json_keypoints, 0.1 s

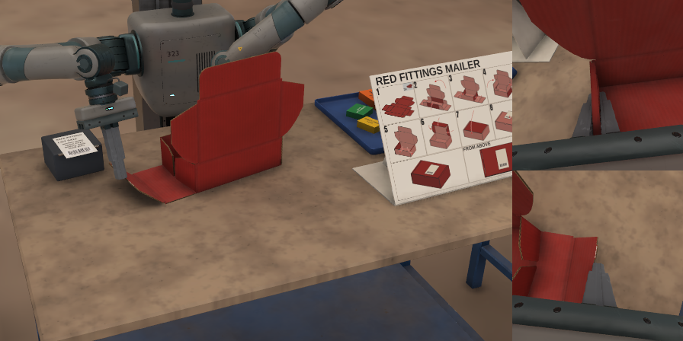R 655 -345 68, 34 7 -94, 22 -97 1, 0. L 599 50 21, 75 18 -64, 23 -97 1, 10. Base. Camera 2156 -630 917, -81 33 -49, 38 93 1
{"right": {"points": [614.8, -353.1, 180.1, 653.2, -335.2, 67.4, 657.7, -354.7, 67.6]}, "left": {"points": [509.9, 29.2, 98.5, 602.9, 35.8, 21.5, 595.9, 64.8, 21.3]}, "base": [0.0, 0.0, 0.000]}

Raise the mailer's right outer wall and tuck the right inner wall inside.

{"right": {"points": [613.2, -342.6, 190.6, 650.7, -323.0, 77.8, 655.3, -342.8, 77.7]}, "left": {"points": [510.1, 29.0, 85.3, 607.2, 39.2, 14.2, 600.3, 66.4, 14.2]}}
